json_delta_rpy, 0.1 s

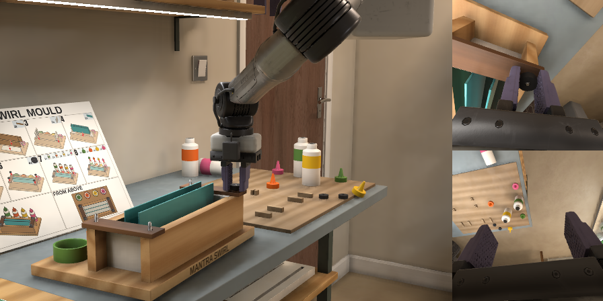R 250 -500 516, 0 0 -100, -49 -87 0, 94. L 333 276 120, 0 0 -100, -97 23 0, 23. Base. Camera 307 1485 388, 4 -99 -16, -100 -4 0

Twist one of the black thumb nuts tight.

{"left": {"position": {"x": 0.4, "y": 0.2, "z": -0.2}, "rotation": {"roll": -0.1, "pitch": 0.0, "yaw": -11.0}, "grip": 0.15}}
